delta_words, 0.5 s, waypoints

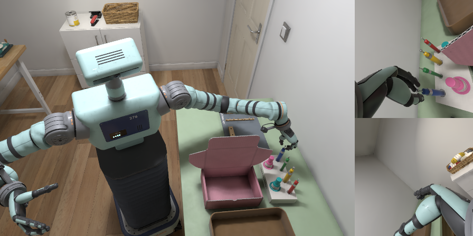R -319 535 231, 99 -10 10, 10 2 -99, 81, tips 13 -10 103, 18 89 104, 3 90 105. L 474 842 634, 10 98 19, -73 -6 68, 15, tips 12 -24 105, 21 -52 105, 5 -51 106. Base. Camera 1804, -1 72 70, 100 2 0

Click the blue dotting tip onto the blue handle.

R right 0 L left 32 up 77 away 49 tipaway 0 open 25t500511499i500487500m500486499 B500500500
